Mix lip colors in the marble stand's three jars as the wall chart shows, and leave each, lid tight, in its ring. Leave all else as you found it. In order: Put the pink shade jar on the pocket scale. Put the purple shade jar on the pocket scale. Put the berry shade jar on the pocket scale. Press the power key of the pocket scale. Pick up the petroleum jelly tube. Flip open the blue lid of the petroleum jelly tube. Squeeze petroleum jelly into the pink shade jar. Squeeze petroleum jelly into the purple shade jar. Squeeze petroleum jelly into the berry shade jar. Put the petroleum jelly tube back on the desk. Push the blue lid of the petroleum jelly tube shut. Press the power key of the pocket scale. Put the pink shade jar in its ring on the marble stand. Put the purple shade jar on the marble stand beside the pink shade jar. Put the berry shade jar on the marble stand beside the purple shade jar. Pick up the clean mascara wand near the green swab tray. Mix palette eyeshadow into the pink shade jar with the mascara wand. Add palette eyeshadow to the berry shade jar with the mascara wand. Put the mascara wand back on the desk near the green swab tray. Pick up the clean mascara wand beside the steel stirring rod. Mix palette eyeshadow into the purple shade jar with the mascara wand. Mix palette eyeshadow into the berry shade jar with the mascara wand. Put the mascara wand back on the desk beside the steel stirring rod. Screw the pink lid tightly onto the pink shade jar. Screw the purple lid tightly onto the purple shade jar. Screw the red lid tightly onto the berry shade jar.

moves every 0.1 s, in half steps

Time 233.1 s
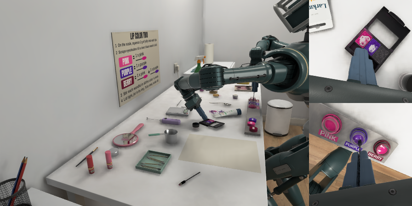C519 R640591550504600501473500596002e682529609 L559610501553582479463500407000e549544443

R483500499
R488500489
R498500487
R507500493
R512500499
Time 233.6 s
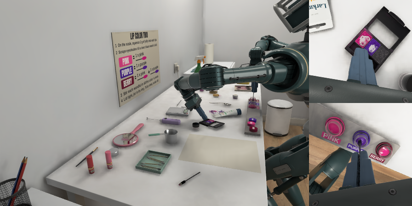C519 R640591549505600501473500596002e680529608 L559610501553582479463500407000e549544443

R506500508
R499500513
R489502509
R482502502
R489500491
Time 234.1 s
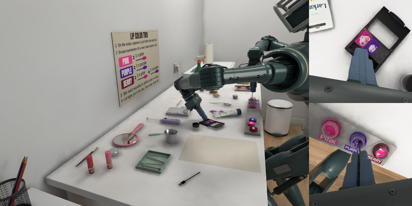C519 R638592550505600501473500596002e681529609 L559610501553582479463500407000e549544443

R501500483
R511500488
R516500499
R511500512
R499500520
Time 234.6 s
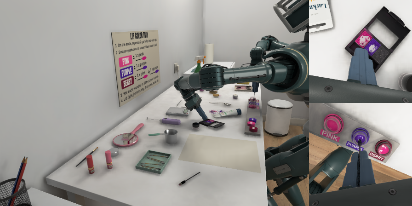C519 R641591550504600501473500596002e681529609 L559610501553582479463500407000e549544443

R486502512
R481502501
R487500487
R498500482
R511500488
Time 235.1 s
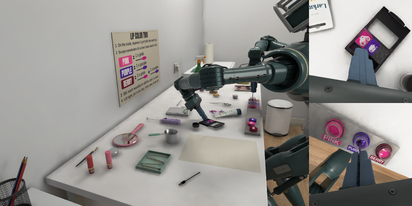C519 R638592548505600501473500596002e679529608 L559610501553582479463500407000e549544443

R517500501
R511500512
R499500517
R489500509
R483500499
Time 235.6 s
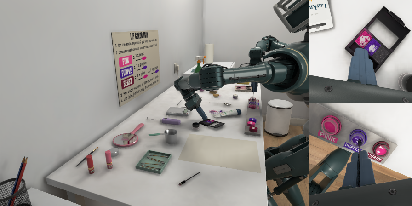C519 R639591550505600501473500596002e682530609 L559610501553582479463500407000e549544443

R489500491
R498502487
R506500491
R510500501
R508500509
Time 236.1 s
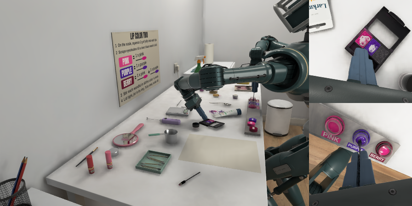C519 R640591549504600501473500596002e680530609 L559610501553582479463500407000e549544443

R502500513
hold
R498502504
hold
hold
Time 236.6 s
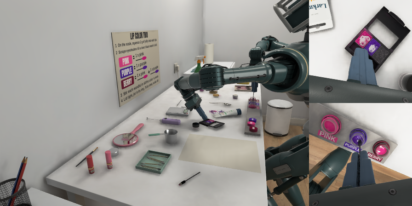C519 R640592550505600501473500596002e682530609 L559610501553582479463500407000e549544443

hold
R490500499
R482500498
R488500489e484490491
R501500483
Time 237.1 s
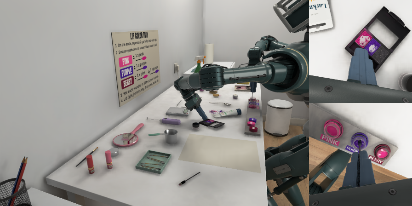C519 R638591549505600501473500596002e680529608 L559610501553582479463500407000e549544443

R512500489
R516500499
R511500512
R501500519
R487502513
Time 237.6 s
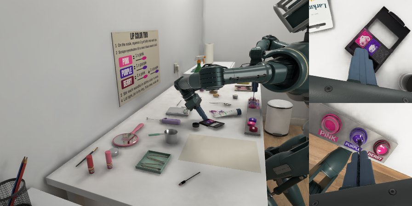C519 R640591551504600501473500596002e682529609 L559610501553582479463500407000e549544443

R478502500
R487500487
R499500481
R511500488
R516500499
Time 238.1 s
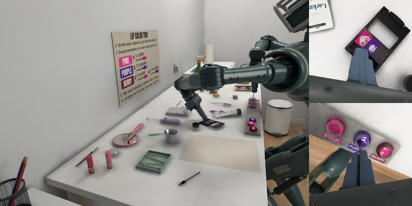C519 R640591548504600501473500596002e679529608 L559610501553582479463500407000e549544443

R511500512
R501500519
R489502512
R483502499
R488500489
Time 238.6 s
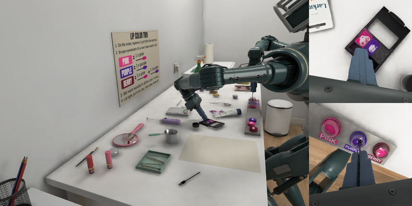C519 R638592550505600501473500596002e681529609 L559610501553582479463500407000e549544443

R498500487
R507500493
R512500499
R507500507
R501500512
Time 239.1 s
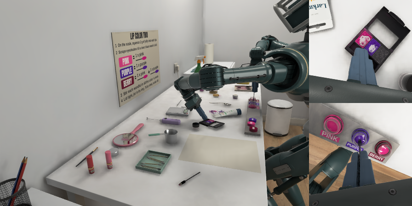C519 R640591550504600501473500596002e681529609 L559610501553582479463500407000e549544443

R497500509
hold
hold
hold
R498492497
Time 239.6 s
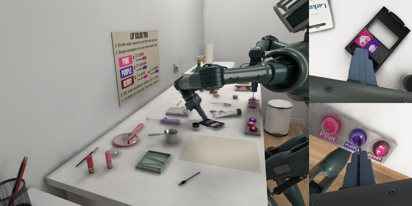C519 R640591550505600501473500596002e682529609 L559610501553582479463500407000e549544443

R493480493
R486458490499500503500
R475444483497498509500
R440466461490492521500
R403502437483488533500
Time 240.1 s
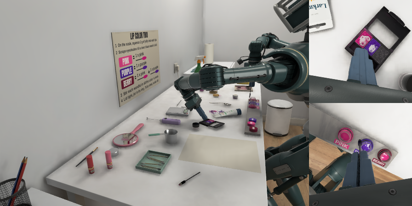C519 R630582544494600496469501595002e679525607 L559610501553582479463500407000e549544443

R384520423482486538500e437528474
R383522422481484539500e442532474
R384520423479484540500
R384520423478486543500
R385520421478486543500
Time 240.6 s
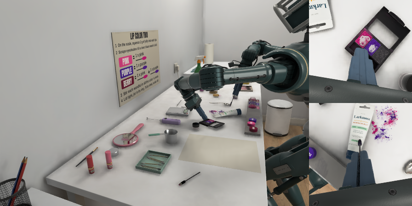C519 R599587523460589476455504589002e663535600 L559610501553582479463500407000e549544443

R386518422480484542500
R386518422482484541500
R391520423481486539500e456562455
R414534439483490533500
R443546461489492524500
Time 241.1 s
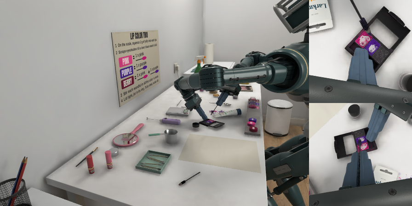C519 R573594505439567457444501583002e651551589 L559610501553582479463500407000e549544442

R471544481
R490536492498498504500
R500520500
hold
R498502501
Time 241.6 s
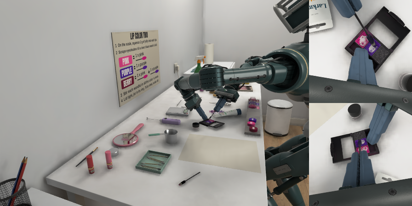C519 R571600503437564455442500582002e651558587 L559610501553582479463500407000e549544442

hold
hold
hold
hold
hold
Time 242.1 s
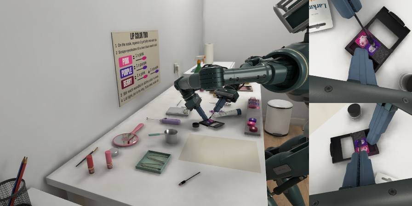C519 R571600503437564455442500582002e651558587 L559610501553582479463500407000e549544442

hold
R500504500
R500506500
R497508499
R497510499
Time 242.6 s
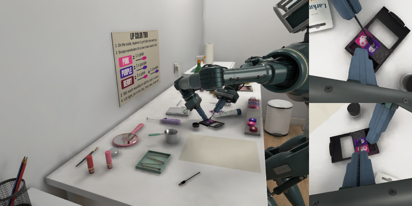C519 R571601503437564455442500582002e651559587 L559610501553582479463500407000e549544442

R498512501
R498512501502500499500
R500500500500500500500
R500500500
hold
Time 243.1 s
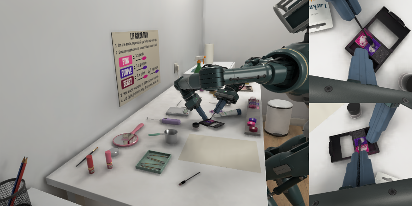C519 R571602503437564455442500582002e651560587 L559610501553582479463500407000e549544442

R498502501502500499500
hold
hold
hold
hold
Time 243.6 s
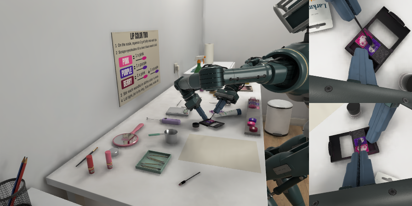C519 R571602503437564456442500582002e651560586 L559610501553582479463500407000e549544442

hold
hold
R497502499
R494502499
R497502492
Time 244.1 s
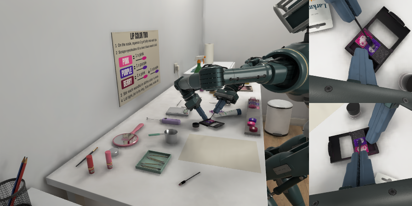C519 R570602503437564456442500582002e651560586 L559610501553582479463500407000e549544442

R507502486
R513502487
R512502499
R504502509
R494502516
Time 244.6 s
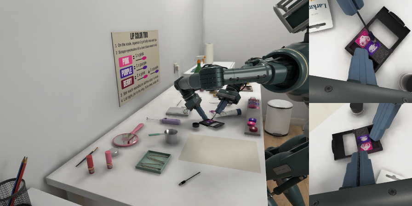C519 R573602502437564455442500581002e651561587 L559610501553582479463500407000e549544442

R486504519
R483504521
R484502513
R484502501
R493502490
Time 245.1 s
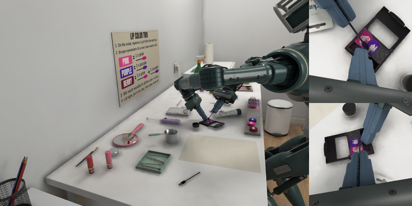C519 R569602505437564456442500582002e651560587 L559610501553582479463500407000e549544442

R504502485
R510502486
hold
hold
hold
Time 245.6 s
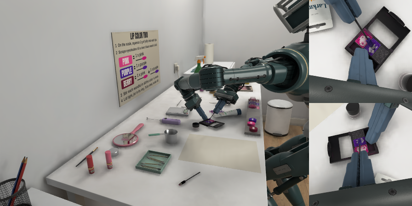C519 R570602503437564456442500582002e651561586 L559610501553582479463500407000e549544442

hold
hold
hold
hold
hold
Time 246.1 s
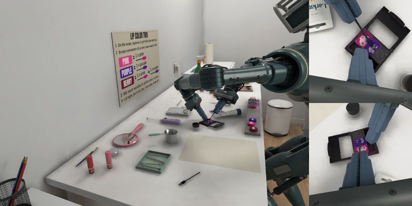C519 R570602503437564456442500582002e651561586 L559610501553582479463500407000e549544442

hold
hold
hold
hold
hold
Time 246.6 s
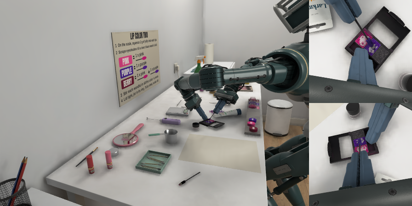C519 R570602503437564456442500582002e651561586 L559610501553582479463500407000e549544442

R499502498
R499502496
R505502489
R512502485
R513502491
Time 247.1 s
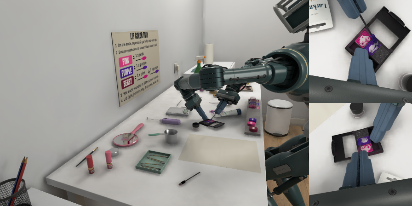C519 R572602501437564456442500582002e650561585 L559610501553582479463500407000e549544442

R511502502
R502502513
R491502518
R483502521
R482504519
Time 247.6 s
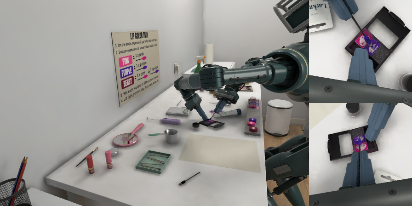C519 R571602504437564455442500581002e652561587 L559610501553582479463500407000e549544442

R483502511
R487502499
R497502488
R508502483
R510502486
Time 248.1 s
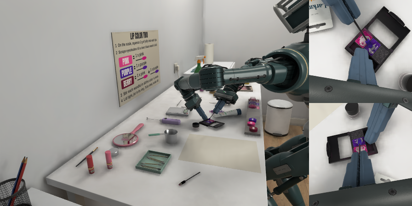C519 R570602503437564456442500582002e651561586 L559610501553582479463500407000e549544442

hold
hold
hold
hold
hold
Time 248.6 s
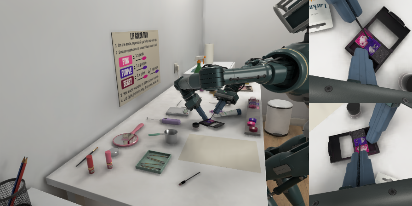C519 R571602503437564456442500582002e651561586 L559610501553582479463500407000e549544442

hold
R500484500 L501510497
R503466505501500497500 L501508497
R524450522505504489500 L501502497
R550442543509506482500 L501498497
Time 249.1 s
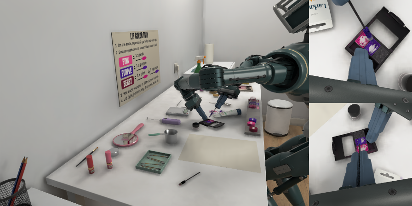C519 R574594506440568458444501583002e651556588 L559610500553582479463500407000e549544442

R571444561512508475500e532424544 L501494497
R584454572513510472500e543426546 L502490499e501504497
R590464574515512468500 L500488500
R595470578517512467500 L500490500
R595476578517512467500 L500490500
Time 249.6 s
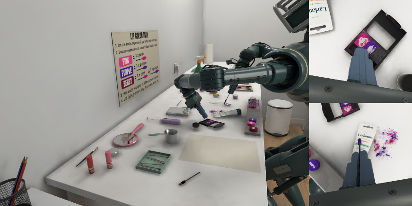C519 R598583525457586474453503588002e663539600 L559608500553582479463500407000e549544441

R596478580516512466500 L500488500
R599484581516512466500 L500488500
R599490581516512466500 L502490499
R602494581517512465500 L502490499
R602500581517512465500 L500490500e501490502
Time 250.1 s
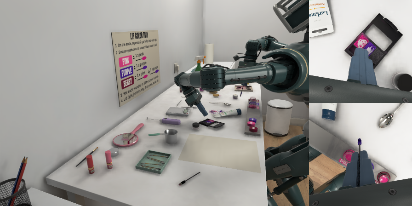C519 R624579546483598491464503593002e680530608 L559604500553582479463500407000e550544441

R602508581516512466500e568482519 L500490500
R597514577514512467500 L500490500
R577512562513510472500 L499492498
R555512543509506482500 L500494500
R529508522505504489500
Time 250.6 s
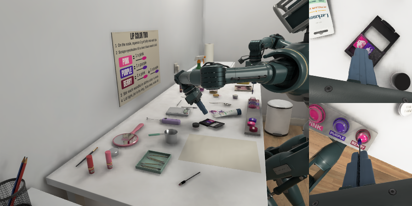C519 R645582562505600501473500596002e695528613 L559602500553582479463500407000e550542440

hold
hold
R498500501
R501504502
R503520505501500502500
